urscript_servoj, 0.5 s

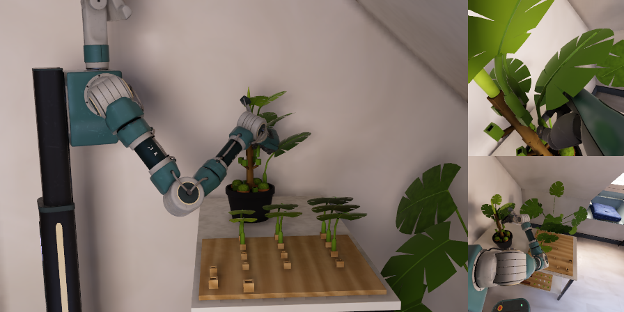R joints 27 22 -16 107 58 -66 44, 570 -9 258, -4 82 -57, 100 6 2, 0, tips 15 37 124, 16 59 125, 7 45 63, -10 43 56, -22 42 51. Torso joints 738. Base. Camera -196 -1810 594, 35 92 -19, 93 -35 -2
servoj([0.4756, 0.3865, -0.2754, 1.8651, 1.0067, -1.1516, 0.7684])
rq_move(255)
set_thumb([0.015, 0.037, 0.124])
set_index([0.016, 0.059, 0.125])
set_middle([0.007, 0.045, 0.063])
set_ring([-0.010, 0.043, 0.056])
set_little([-0.022, 0.042, 0.051])
set_torso([0.738])
set_base([0.000, 0.000, 0.0000])

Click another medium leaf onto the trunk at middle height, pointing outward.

servoj([0.4746, 0.3862, -0.2803, 1.8543, 1.0053, -1.1533, 0.7664])
set_thumb([0.017, 0.054, 0.118])
set_index([0.018, 0.042, 0.119])
set_little([-0.021, 0.042, 0.050])
set_base([0.000, 0.000, 0.0002])
